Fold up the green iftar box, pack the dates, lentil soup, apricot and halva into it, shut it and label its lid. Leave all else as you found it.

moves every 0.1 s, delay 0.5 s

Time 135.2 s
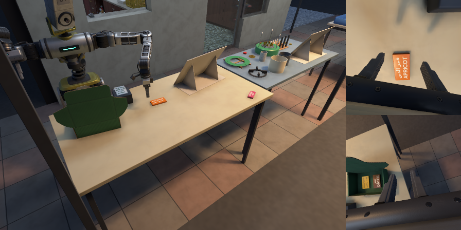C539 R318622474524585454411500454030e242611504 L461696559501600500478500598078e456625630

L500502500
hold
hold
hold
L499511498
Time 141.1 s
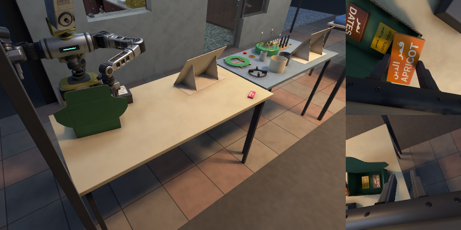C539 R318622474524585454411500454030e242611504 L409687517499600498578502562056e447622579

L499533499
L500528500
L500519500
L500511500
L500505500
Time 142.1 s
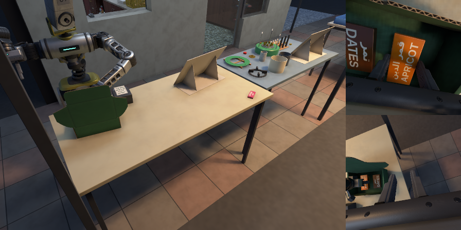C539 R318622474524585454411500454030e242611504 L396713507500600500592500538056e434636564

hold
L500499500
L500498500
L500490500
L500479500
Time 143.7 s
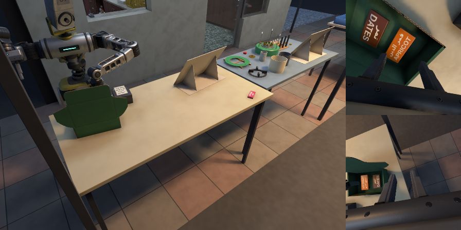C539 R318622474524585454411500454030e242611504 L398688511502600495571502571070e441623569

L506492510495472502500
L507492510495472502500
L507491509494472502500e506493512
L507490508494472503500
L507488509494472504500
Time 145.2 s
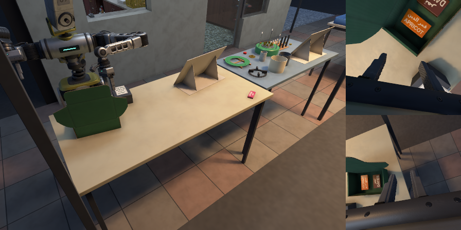C539 R318622474524585454411500454030e242612504 L409666527514596474428528563070e452615591

L521461505490475507500
L523461506490475507500
L526462508490475508500
L530464509489476509500
L529469509489479508500
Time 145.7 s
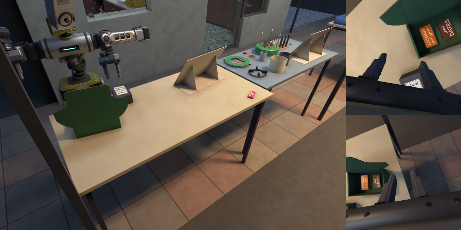C539 R318622474525585454411500454030e242611504 L418648530518592466404524515070e454610601

L525476509491483506500
L517485506494489504500
L508493502
L502499500500499500500
hold
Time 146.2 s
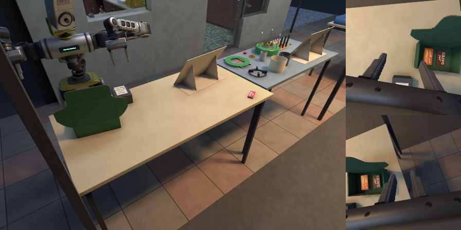C539 R318622474524585454411500454030e242611504 L432628534522587457406507467070e455607613

hold
hold
hold
B497500505
B489500514
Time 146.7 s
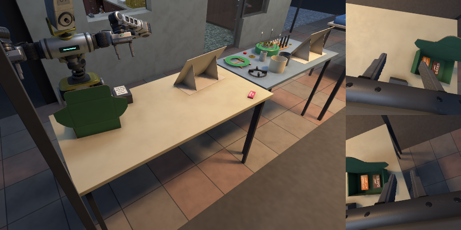C539 R318622474524585454411500454030e242611504 L438622536524585454411500454070e455608618

B480500524
B472499534
R500499502 B464498543
L500499501 B457498551
R500499501 B451498558
B447497564
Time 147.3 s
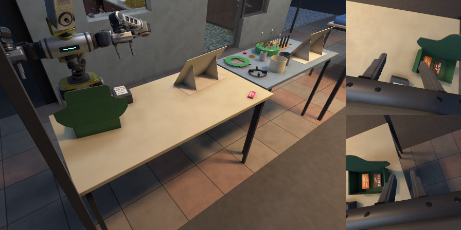C539 R320623476526585455413500451030e243611504 L438623541525585455413500451070e454608622

B442496569
R500500500 L499500500 B438496574
B436495577
L500500502500499500500 B435495579
B434495580
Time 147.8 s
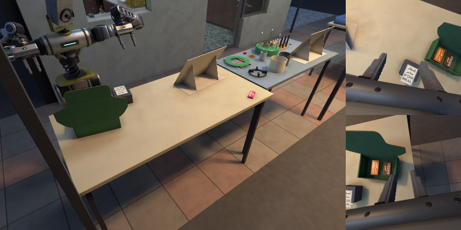C539 R332622496534585460423500436030e250611508 L435622583533585460423500436070e437608661

B434495579
L499499500 B436495577
B439496574
L500500498 B442496570
B447497564
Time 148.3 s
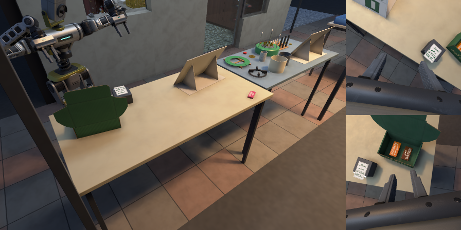C539 R341622530544585471445500416030e260611518 L416622643544585471445500416070e396608717

B452497558
R500501498 B458498550
B465499542
L501500499 B473499533
B481499524
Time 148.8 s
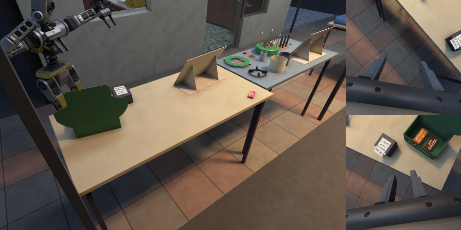C539 R340622564550585485471500404030e266611530 L380622693550585485471500404070e340608760

L502501498 B489500514
R500501498 L502501498500501500500
R501500499 B504500501
B511500503
B518500506
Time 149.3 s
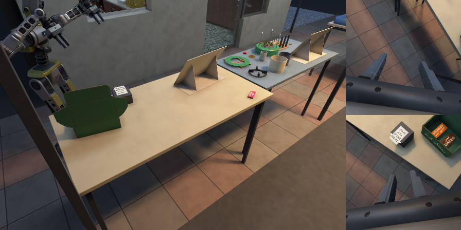C539 R335622583552585493487500401030e268611538 L354622717552585493487500401070e299608778

L501500500 B524501509
B530501511
B535500513
B541500514
B546501516
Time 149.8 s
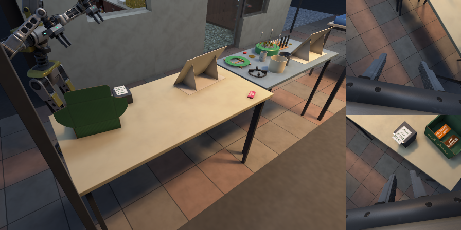C539 R338622585552585494489500401030e270611538 L354622719552585494489500401070e295608779

B551501518
B556501520
B560501521
R501501500 B564501522
B566501523
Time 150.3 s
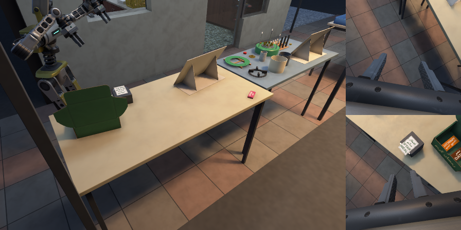C539 R361622588553585497494500400030e293611538 L370622722552585496493500400070e307608780

L500501501 B568502524
B570502524
B572502525
L501500500 B573501525
B572501525
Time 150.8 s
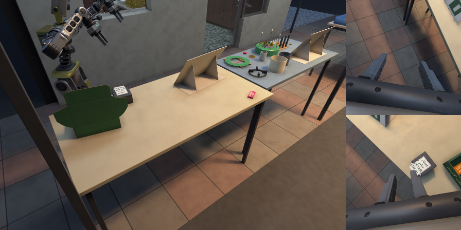C539 R399622596553585501502500400030e334611541 L398622730552585500501500400070e330608783

B571502525
B570502525
B569502524
B566501523
B563501522
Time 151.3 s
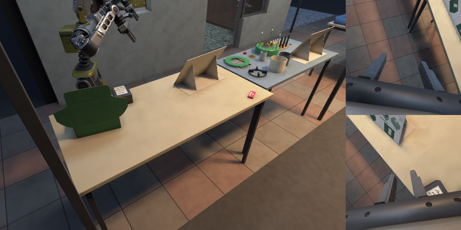C539 R444622609552585506511500401030e384611548 L430622743552585505511500401070e357608789

B559501521
B556501519
B551501518
B546501516
B541501514
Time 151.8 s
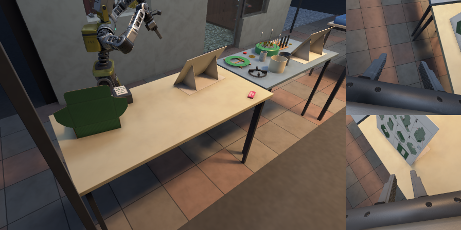C539 R486622626551585511520500402030e432611560 L459622758551585510520500402070e383608797

B536500512
B530500511
B523500509
B517500506
B510500503
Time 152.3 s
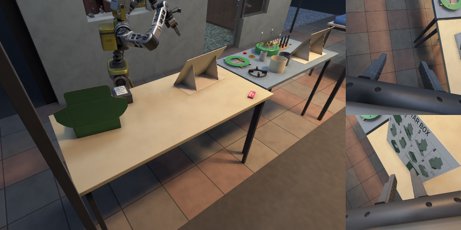C539 R516622641550585514527500404030e469611572 L481622771550585514526500404070e402608804

hold
hold
hold
hold
hold
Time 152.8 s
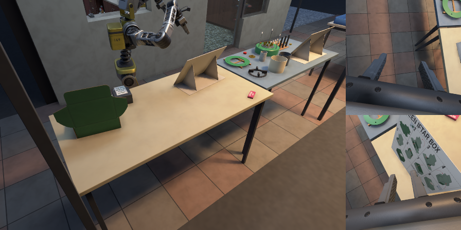C539 R530622649550585516530500405030e487611579 L490622777550585515530500405070e412608809

hold
hold
B502500501
B509500504
B519500508
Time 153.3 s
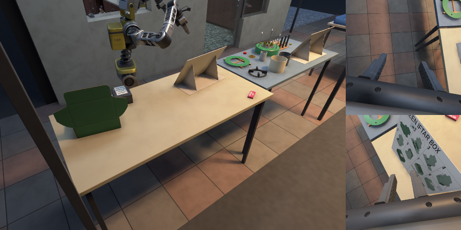C539 R531622649550585516530500405030e488611579 L491622777550585515530500405070e413608809

B529500511
B538501515
B546501519
B553501522
B559501523
B564501525
